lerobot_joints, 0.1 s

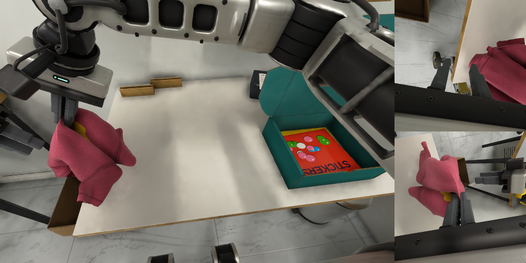R joints 94 -2 -81 87 -86 67 -89, 368 201 1028, 1 53 -85, 2 85 53, 4. L joints 51 78 -50 99 -73 86 17, 397 347 921, -1 -43 -90, -2 -90 43, 35. Torso joints 382. Base. Head -8 50. Camera 116 -11 1250, 64 -9 -77, -14 -99 0
{"right_j1.pos": 94.4, "right_j2.pos": -1.9, "right_j3.pos": -81.3, "right_j4.pos": 87.3, "right_j5.pos": -86.3, "right_j6.pos": 66.8, "right_j7.pos": -89.1, "right_grip.pos": 3, "left_j1.pos": 51.3, "left_j2.pos": 77.6, "left_j3.pos": -49.8, "left_j4.pos": 99.4, "left_j5.pos": -73.2, "left_j6.pos": 85.6, "left_j7.pos": 17.4, "left_grip.pos": 31, "t1.pos": 381.5, "forward.pos": 0.0, "left.pos": 0.0, "turn_left.pos": 0.0, "pan.pos": -8.0, "tilt.pos": 50.1}

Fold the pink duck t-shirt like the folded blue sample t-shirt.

{"right_j1.pos": 94.3, "right_j2.pos": -1.8, "right_j3.pos": -81.3, "right_j4.pos": 87.3, "right_j5.pos": -86.3, "right_j6.pos": 66.7, "right_j7.pos": -89.1, "right_grip.pos": 1, "left_j1.pos": 51.3, "left_j2.pos": 77.6, "left_j3.pos": -49.9, "left_j4.pos": 99.4, "left_j5.pos": -73.3, "left_j6.pos": 85.6, "left_j7.pos": 17.3, "left_grip.pos": 31, "t1.pos": 381.5, "forward.pos": -0.2, "left.pos": 0.0, "turn_left.pos": 0.0, "pan.pos": -7.9, "tilt.pos": 50.1}
